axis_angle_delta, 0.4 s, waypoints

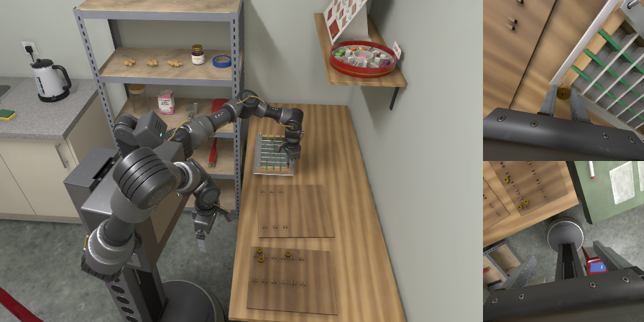R 289 -41 331, 0 0 -100, 0 -100 0, 110. L 465 660 66, 0 0 -100, -54 84 0, 25. Base. Camera 577 -700 1268, -20 73 -66, 97 25 -1

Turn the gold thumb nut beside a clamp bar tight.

right position: 0.0 0.0 0.0
left position: 0.0 0.0 0.0; rotation: 0.00 0.00 -1.00 48.5; gripper: 0.0
base: 0.0 0.0 0.0
